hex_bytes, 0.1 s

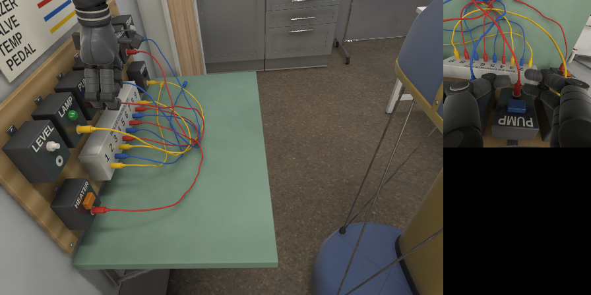R -287 349 571, -15 99 0, 3 0 -100, 22, tips 0 -23 158, 15 22 160, -15 22 160. Base. Camera 1410, -6 67 74, 100 9 0

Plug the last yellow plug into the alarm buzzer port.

8DB7C8782803809838DC7800800800800800800800800800800800800
